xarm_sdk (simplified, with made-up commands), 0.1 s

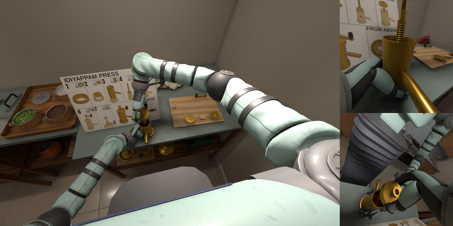R 411 32 187, 0 0 -100, -85 53 0, 58, tips 13 3 104, 20 74 105, 5 75 105. L 406 24 16, -8 -77 -63, -99 12 -1, 53, tips 14 -8 105, 21 -70 105, 6 -78 105. Base. Head -13 54. Camera 76 -14 662, 55 -13 -83, -22 -98 1
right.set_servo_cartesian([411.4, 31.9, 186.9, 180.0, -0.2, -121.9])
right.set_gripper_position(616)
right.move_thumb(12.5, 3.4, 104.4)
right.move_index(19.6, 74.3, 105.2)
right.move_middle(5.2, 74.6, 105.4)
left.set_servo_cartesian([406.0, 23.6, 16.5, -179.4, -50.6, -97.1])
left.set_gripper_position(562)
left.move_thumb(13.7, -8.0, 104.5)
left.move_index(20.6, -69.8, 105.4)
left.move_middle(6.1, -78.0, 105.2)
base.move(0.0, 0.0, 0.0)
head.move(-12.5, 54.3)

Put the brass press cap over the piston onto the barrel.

right.set_servo_cartesian([409.9, 32.6, 184.8, 180.2, 1.6, -121.9])
right.set_gripper_position(459)
right.move_thumb(12.8, 16.1, 104.4)
right.move_index(19.1, 68.7, 105.3)
right.move_middle(5.2, 67.7, 104.9)
left.set_servo_cartesian([405.5, 22.3, 12.3, -180.0, -50.0, -96.6])
left.set_gripper_position(409)
left.move_thumb(15.2, -35.1, 99.5)
left.move_index(18.7, -64.0, 105.0)
left.move_middle(5.3, -62.3, 102.7)
base.move(0.1, 0.0, 0.0)
